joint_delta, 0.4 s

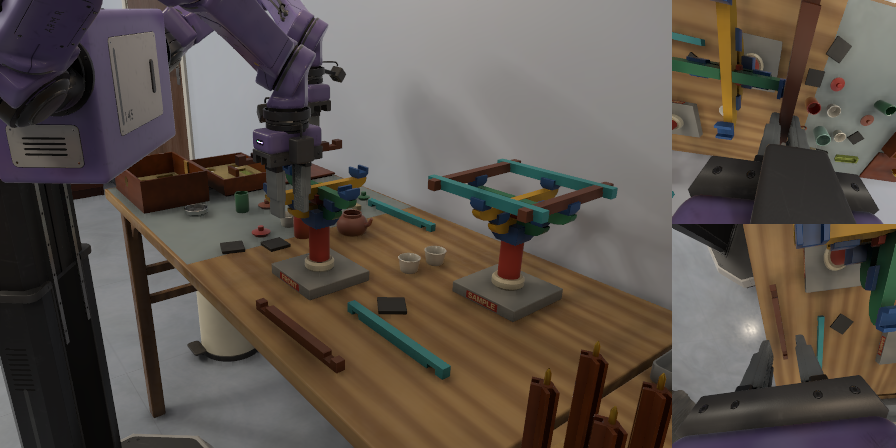R joints 134 34 46 124 -47 -71 137, 394 -127 1011, 0 0 -100, 75 66 -1, 33. L joints 131 45 54 125 -45 -84 -50, 397 148 1041, 0 0 -100, -62 78 0, 15. Torso joints 803. Base. Camera 506 -956 1304, -4 93 -36, 100 5 0

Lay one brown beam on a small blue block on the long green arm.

R379468429501289635563500 L489494499499486513501493
